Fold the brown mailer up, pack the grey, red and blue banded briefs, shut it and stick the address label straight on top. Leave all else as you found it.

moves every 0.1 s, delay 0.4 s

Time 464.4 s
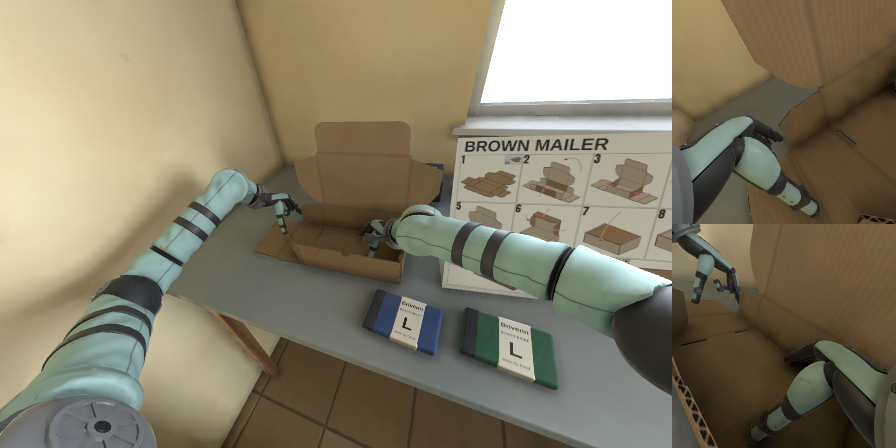C541 R505613353453588505497493600081t512489603i518588605m504590605e568559270 L457608381530594482462495408059t512510603i513415605m505463563e405582303 E529528

Rm490495501 L510506487496490492500
L516507492496487493500
Rt500505502 L518506493496488493500i501500500
L521505492496492493500i501501500
L526503491497497492500
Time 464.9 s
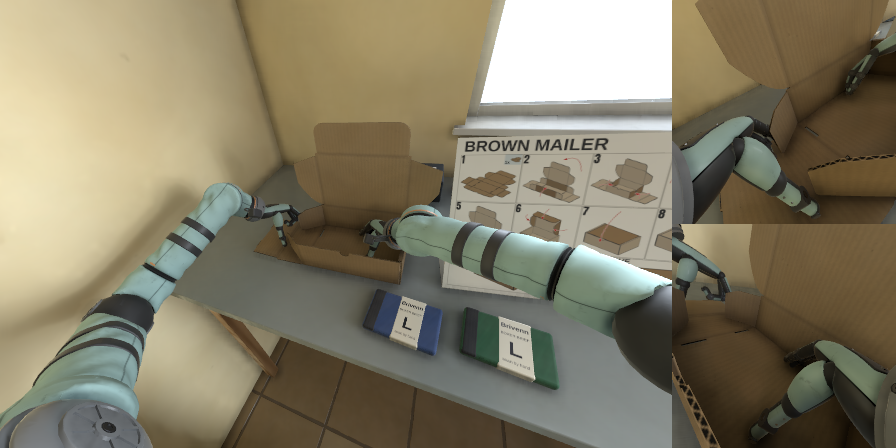C541 R505613353453588505497493600081t512490603i518588605m503591605e568559270 L459610370539590479452501412061t512510603i513410603m505463563e399587295 E529528

L529501491497500492500t501500500i500501501
Rm490494502 L530501490497500491500
Rt501506502 L530501490497500491500t504500500i502502501
L530501490496501492500e514515499
Rm491494503 L523501493497500493500t504501500
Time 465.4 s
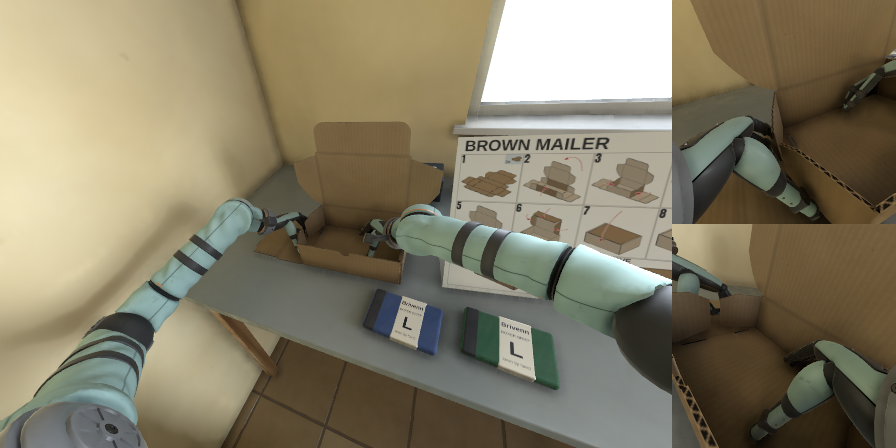C541 R505613353453588504497493600081t512489603i518588605m503590605e568559270 L470613365555582482468500405062t511511603i512410603m505463563e399593291 E529528

L511500498
hold
hold
L501501501i501498499
Lt500501499i500498499
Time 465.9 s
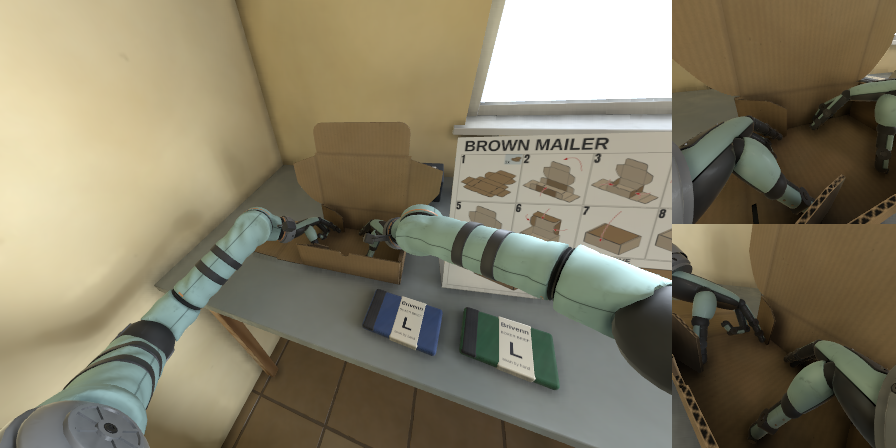C541 R505613353453588504497493600081t513489603i518588605m503590605e568559270 L485613360567571478468500405060t513510603i513412604m505463563e405600290 E529528

Rm491493502 Li500500499
Lt499501499i500501500
L492500504500501501500t500499500i500505501
L477498509501501503500i500506502
L469497511501500505500t500496501i500509502
L470497511501499505500t500496501i499508502
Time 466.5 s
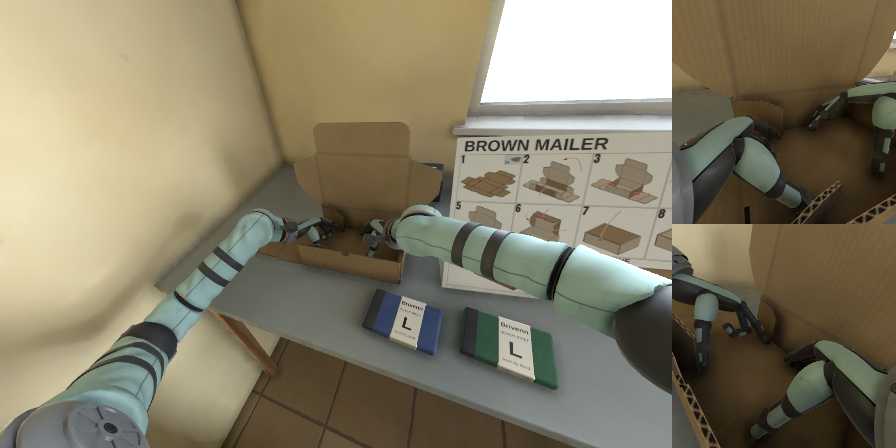C541 R505613354453588505497493600081t513490603i518588605m503590605e568559270 L485613360567571478468500405060t514510603i513412603m505463563e405601291 E529528

L473497510502500506500t503495502i500508502
L474497509502500506500t500497502i500498501
L474496509502500506500t499497500i500496498
Rt499505501m491493501 L474496510502500506500t498498499i500495498
L481497508501500505500t498499499
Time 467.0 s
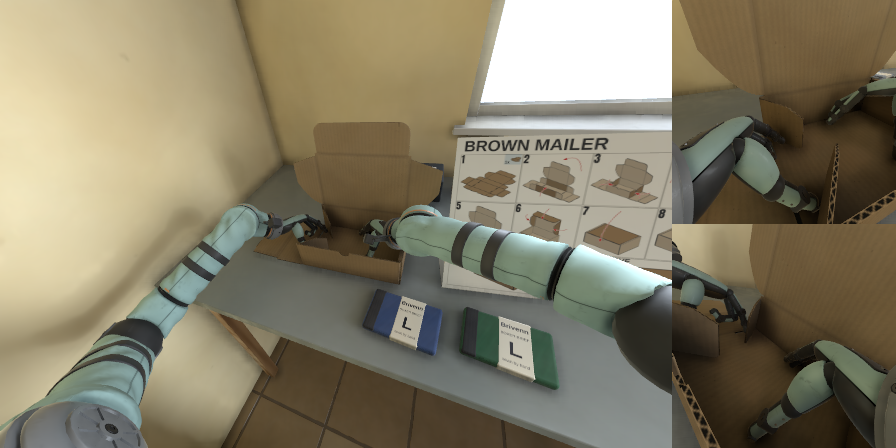C541 R505613354453588505497493600081t513490603i518588605m503590605e568559270 L472612364562576479468500405050t514506604i513423606m505463563e399595290 E529528

L492499504
L499500501
hold
hold
Rm492492503
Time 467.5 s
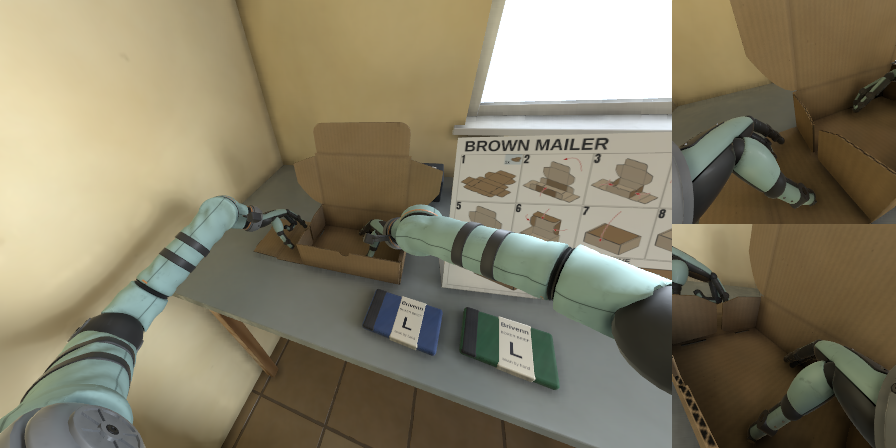C541 R505613353453588505497493600081t513489603i518588605m503590605e568559270 L460610367555582481468500405048t513502604i513420605m505463563e396590290 E529528

hold
L501501502
L501502503
hold
hold
Rt499506502
